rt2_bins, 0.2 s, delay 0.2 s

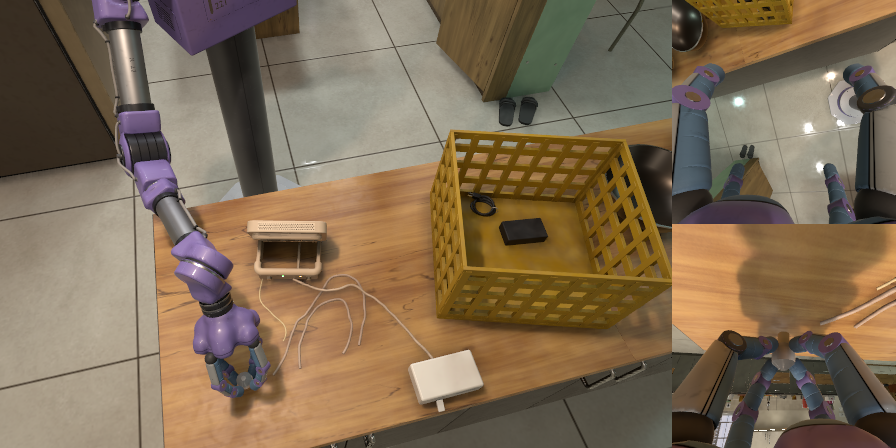R 789 -524 909, 54 -19 -82, 78 49 40, 27, tips 0 -24 178, 23 0 179, 0 22 178, -24 0 178. L 349 362 1334, 36 -3 -93, 3 -100 5, 195, tips 0 110 179, 110 0 179, 0 -110 179, -110 0 179. Camera 1082 -556 1902, -39 36 -85, 66 75 2

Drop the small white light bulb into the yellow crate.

0 136 154 152 126 126 138 239 128 128 128 128 128 128 128 128 128 128 128 128 128 128 128 128 128 128 0 128 128 128 128 128 128 128 128 128 128 128 128
